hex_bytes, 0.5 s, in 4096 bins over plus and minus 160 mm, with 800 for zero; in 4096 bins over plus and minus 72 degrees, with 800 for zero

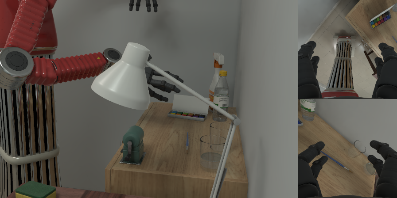R 87 296 1257, 91 41 7, 29 -50 -82, 95, tips 18 -56 147, 18 55 146, -18 56 147, -18 -56 147. L -26 28 1741, 0 100 0, 57 0 -82, 126, tips 18 74 147, 18 -74 147, -18 -74 147, -18 74 147. Camera 487, 1 25 97, 100 -2 0

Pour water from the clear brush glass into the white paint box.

5EAACE95558272FBBC3DF800800800800800800800800800800800800800800800800800800000800800800800800800800800800800800800
